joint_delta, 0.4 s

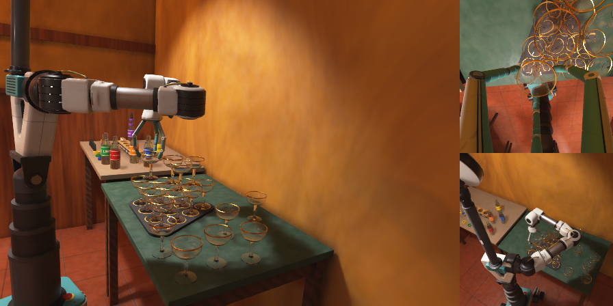R joints 93 47 -83 116 -87 97 31, 420 -124 244, -1 0 -100, -79 -62 1, 81, tips 0 -46 199, 40 24 199, -41 24 199. Torso joints 321. Base. Camera -309 -1207 534, 74 65 -20, 67 -74 7

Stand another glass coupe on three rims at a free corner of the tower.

R487502494503485490500485t500511499i486490498m514490498 B500500500
